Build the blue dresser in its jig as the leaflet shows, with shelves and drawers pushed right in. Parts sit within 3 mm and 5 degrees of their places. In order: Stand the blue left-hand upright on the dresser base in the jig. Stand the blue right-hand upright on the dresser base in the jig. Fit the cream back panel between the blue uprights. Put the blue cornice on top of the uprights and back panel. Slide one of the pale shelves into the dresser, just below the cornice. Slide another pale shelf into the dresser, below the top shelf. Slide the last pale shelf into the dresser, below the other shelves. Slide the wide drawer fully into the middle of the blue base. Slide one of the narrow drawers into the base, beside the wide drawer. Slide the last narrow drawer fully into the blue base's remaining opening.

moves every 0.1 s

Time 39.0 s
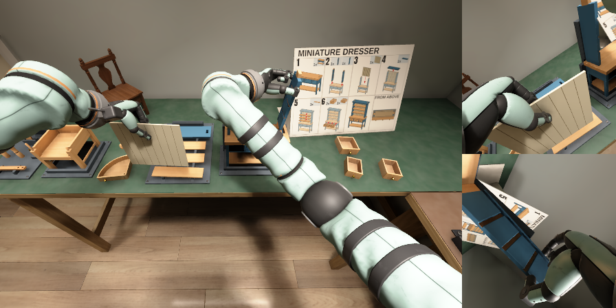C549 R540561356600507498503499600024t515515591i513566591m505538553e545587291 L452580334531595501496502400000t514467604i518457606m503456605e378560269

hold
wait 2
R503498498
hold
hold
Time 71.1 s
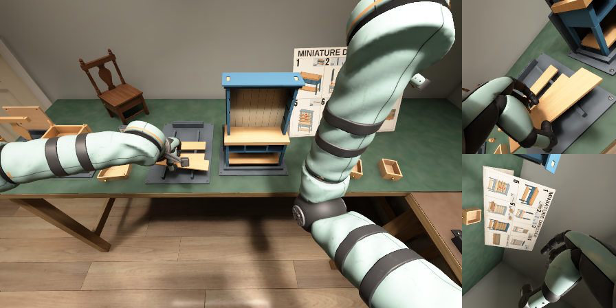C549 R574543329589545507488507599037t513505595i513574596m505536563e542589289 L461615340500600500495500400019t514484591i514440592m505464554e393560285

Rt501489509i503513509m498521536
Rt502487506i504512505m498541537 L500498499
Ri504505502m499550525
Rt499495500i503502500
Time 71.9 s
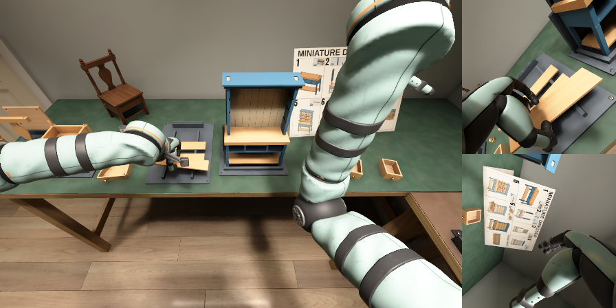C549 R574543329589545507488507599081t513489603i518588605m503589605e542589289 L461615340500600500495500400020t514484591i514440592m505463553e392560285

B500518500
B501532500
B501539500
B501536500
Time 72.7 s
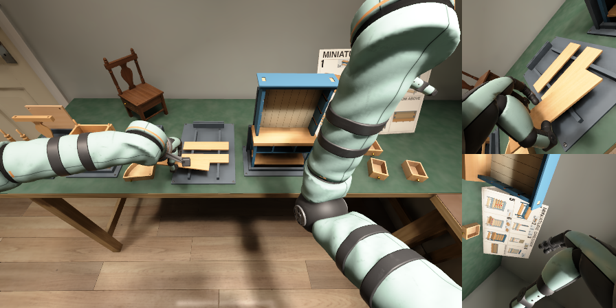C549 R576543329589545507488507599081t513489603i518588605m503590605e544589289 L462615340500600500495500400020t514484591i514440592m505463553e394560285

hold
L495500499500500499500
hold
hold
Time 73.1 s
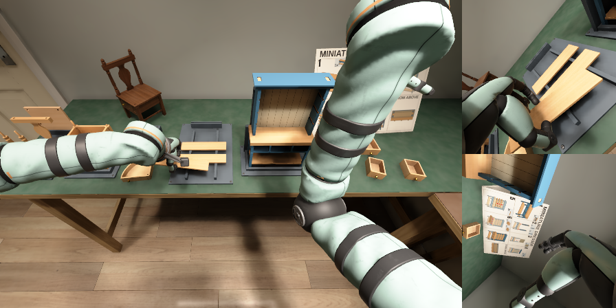C549 R574543329589545507488507599081t513489603i518588605m503590605e542589289 L461615341500600500495500400020t514484591i514440592m505463553e393560285

hold
hold
hold
R498500498498499496500t500504501i500495501m500495500 L498491499
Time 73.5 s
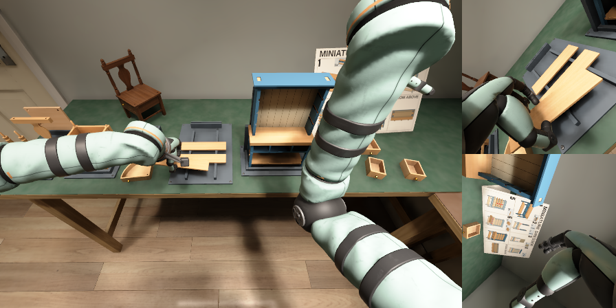C549 R574543329589545507488507599081t513489603i518588605m503590605e541589289 L461615341500600500495500400020t514484591i514440592m505463553e392560285

R495502498496497491500t500510501i500490501m500490500 L496481500500500499500
R492506497492494484500t500511501i500489500m500488500 L495467501500500497500
R490509496489492477500t500513500m500488500 L496454501500501496500
R489511495487491474500t500512500i500493499m500488500 L503448499500500496500
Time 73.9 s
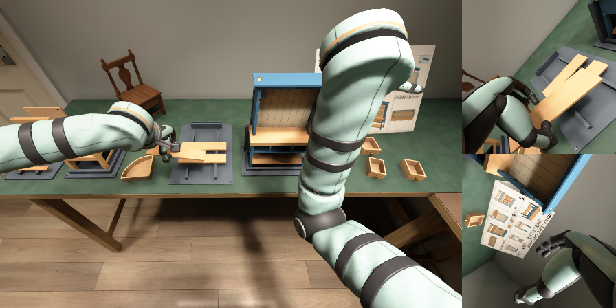C549 R571545328597524511484522596064t513501604i518576605m503578605e544595285 L459601341504600500494500400020t514484591i514440592m505463553e390552283

R489512495486491472500t500512500i500489500m500488500 L514448497500499496500
R490512495487492471500t500513500i500487500m500488500 L528457495500499496500
R490511496488492471500t500512500i500488500m500488500e533519488 L540469492501499495500
R491511496488493471500t500511500i500488500m500488500e538515489 L548485490501498495500
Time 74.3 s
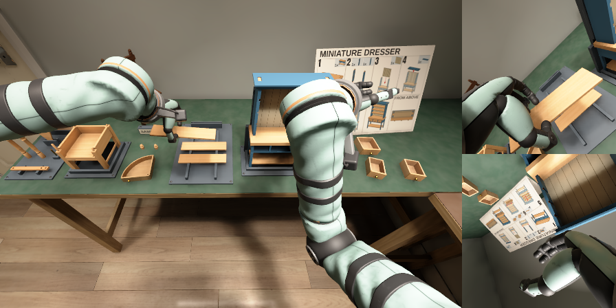C549 R565549327596483523487548587036t513515605i518563605m503563605e552606278 L470583339511599501496501400020t514484591i514440592m505463553e395544287

R492511495489493471500t500510500i500492500m500495500e529516484 L552500490501497496500
R491510495490493470500t500503500m500494500 L549512492501496496500
R490509495490494469500t500503500i500496500 L542520494501497496500
R491508496491495469500t500501499m500498499 L529518496501498497500
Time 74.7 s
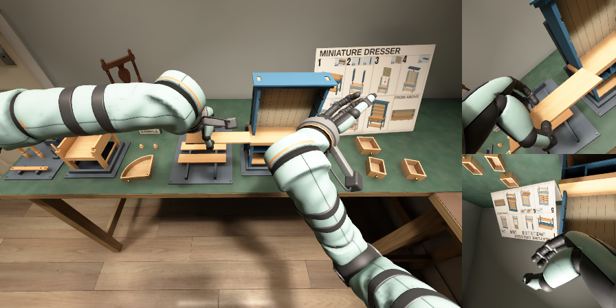C549 R560553326576448538506564576021t513522605i518555605m503555606e565612270 L491588336516599502501502400020t514484591i514440592m505463553e410546296

R491509496492496469500t500507498i500494499m500497499 L517512498500498498500
R491508496493497469500t500501500i500499500m500499500 L507505499
R491507496494497468500t500505499i500496499m500497500 L501501498
R491507496495498468500t500498501i500502500m500500501 L500499498
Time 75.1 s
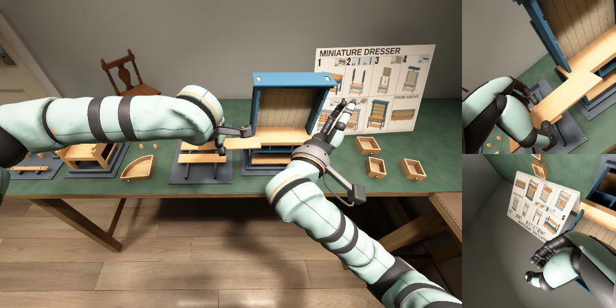C549 R555557325542424549534564569014t513526604i518552605m503553605e580614263 L496591336518598503503502400020t514484591i514440592m505463553e414549298

R491507497496499468500t500499501
R490506498497501468500m500501500
R490506498498502467500e529486495
R490506498499503467500
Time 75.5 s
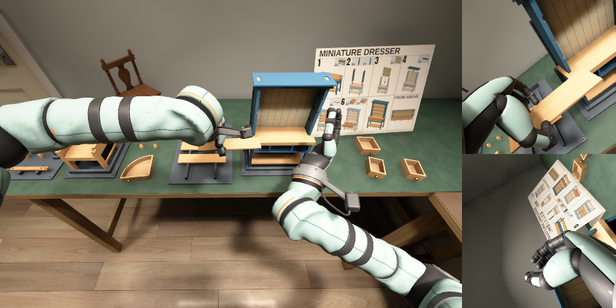C549 R549560325501416554562543566016t513525605i518553605m503553605e593610259 L496592336518598503503502400020t514484591i514440592m505463553e414549298

R490505497500504468500
R489505497501505468500
R488505498502507468500
R487505499502508469500
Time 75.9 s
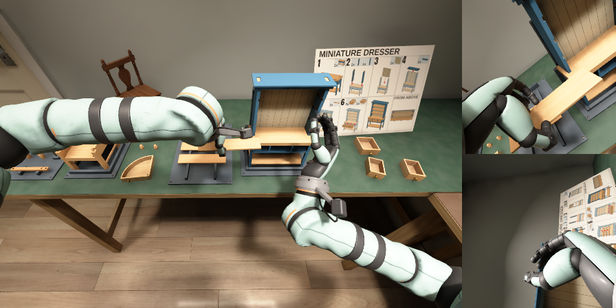C549 R543564324465425556580507559016t513525605i518553605m503553605e601605256 L496592336518598503503502400020t514484591i514440592m505463553e414549298

R487505499503510469500
R486505498504511469500e507494501
R485506498504513470500e504496502
R484507498505514471500
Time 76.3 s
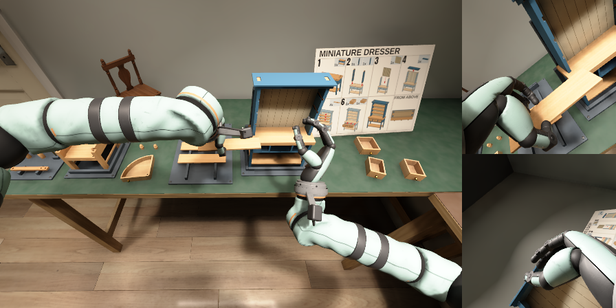C549 R536568324444444561583465544016t513525605i518553605m503553605e604603256 L496592336518598503503502400020t514484591i514440592m505463553e414549298

R483507497505515472500
R482509497505517473500
R481510496505518473500
R480511496504519473500
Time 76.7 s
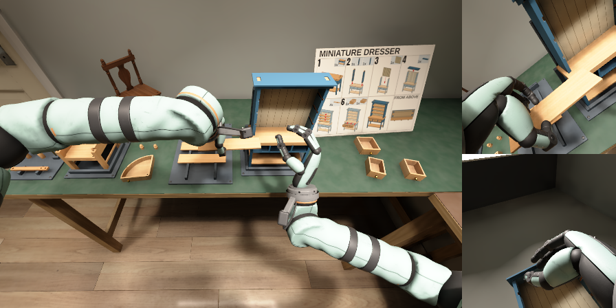C549 R528573324442464573568430520016t513525605i518553605m503553605e601607254 L496592336518598503503502400020t514484591i514440592m505463553e414549298

R479512496504520474500
R478513495504520475500
R476515494503521475500e480516494
R475516494502522476500
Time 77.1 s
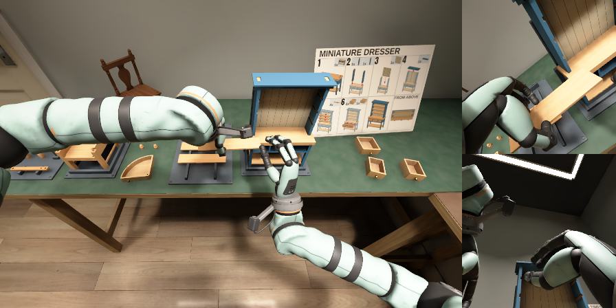C549 R519580323458481589539408498016t513525605i518553605m503553605e593614251 L496592336518598503503502400020t514484591i514440592m505463553e414549298

R474518494502522476500
R474518495501521477500
R475517497500520479500
R479512502500516484500
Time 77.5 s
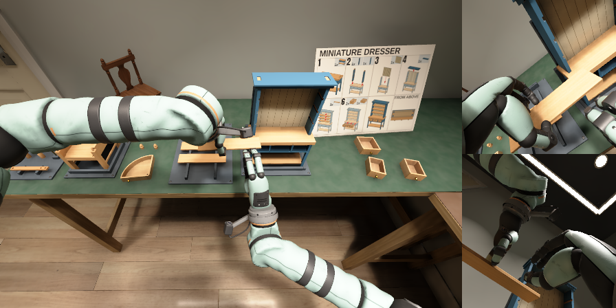C549 R508589322484490598503401490016t513525605i518553605m503553605e579622245 L496591336518598503503502400020t514484591i514440592m505463553e414549298

R485508507500511489500
R492504508499506494500
R497500506499502497500
R500499503500500499500
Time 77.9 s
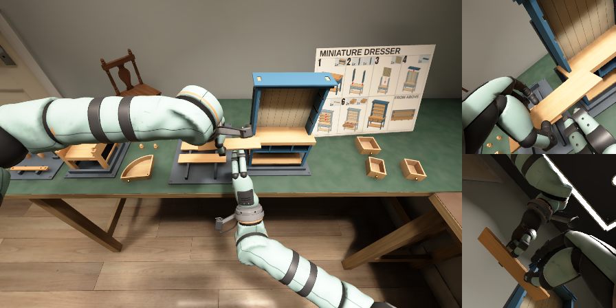C549 R504591325495492599490401491016t513525605i518553605m503553605e573624245 L496591336518598503503502400020t514484591i514440592m505463553e415549298

hold
R500498499
R500498499
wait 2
L500499499
R501499500 L499499499
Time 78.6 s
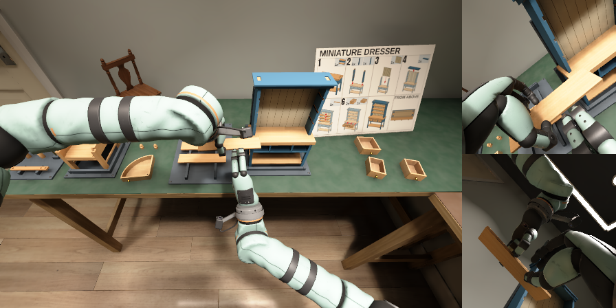C549 R504591326494491599491401491016t513525605i518553605m503553605e573624245 L496592336518598503503502400020t514484591i514440592m505463553e414549298

hold
hold
hold
R499498501
R498498503501501500500
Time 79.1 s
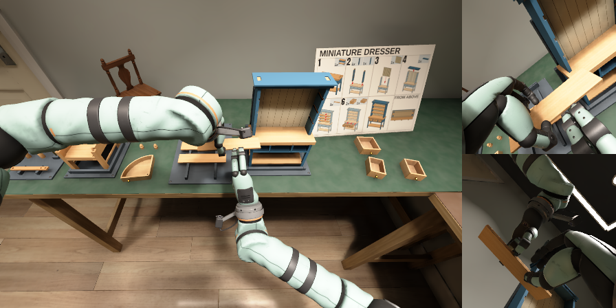C549 R504591327494491599491401491016t513525605i518553605m503553605e573624246 L495592336518598503503502400020t514484591i514440592m505463553e414549298

R499498508
R499497511
R499497509
R499498506t500504500i500498500m500497500
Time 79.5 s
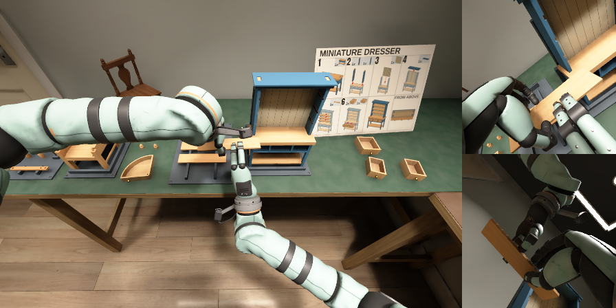C549 R504591331495491599491401490016t513525605i518553605m503553605e571623249 L495592336518598503503502400020t514484591i514440592m505463553e414549298

R500498503t500506500i500496500m500495500e499497507
R500498501t500506500e500497505
Rt500506500i500496500m500495500e499498503
Rt500506500i500496500m500495500
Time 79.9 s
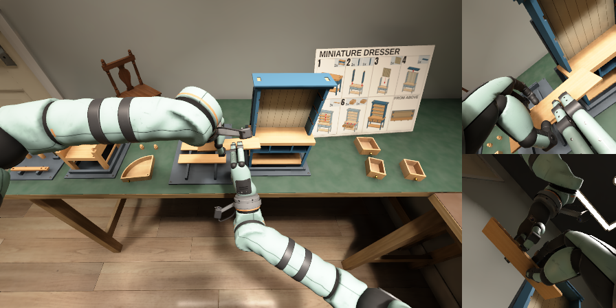C549 R504591332495491599491401490005t513531605i518549605m503548605e571622251 L495592336518598503503502400020t514484591i514440592m505463553e414549298

Rt500506500i500496500m500495500
Rt500501499i500495500m500499500
Rt500506498i500498499m500498499 Lt501492498i501508497
Rt501512496i499495498m500497498 Lt500497499i500503499
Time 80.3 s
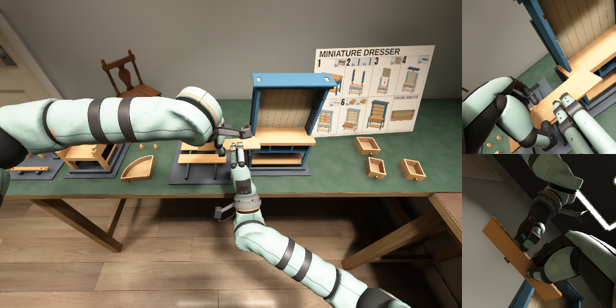C549 R504591332495491599491401490002t513532605i518547606m503546606e571622251 L495592336518598503503502400020t514484591i514440592m505463553e414549298

R499499499t501517493i499492496m500495497 L499498498t500501500i500499500
Rt502517493 Lt500502500i500498500
Ri500491496m501494497 L499498499t500503500i500497500
R500498499 L499495499t499505500i499494500m500500502
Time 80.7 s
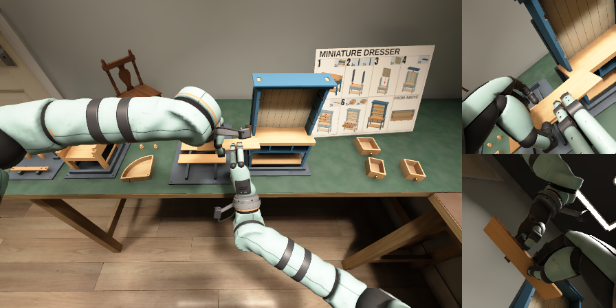C549 R503591332495491599491401490000t513534604i518547605m503546605e571622251 L495592336518598503503502400023t514486591i514437592m505463553e414549298

R501498500500501500500t501515494i499490496 L498491499t498506500i499493499m500500505
R504496500501503498500 L496487500t498504500
R509493500502506495500 L492487503500500501500t500500499i500498499m500500505
R521486502502511491500 L485503510500501504500t501500500i500499500m500500505
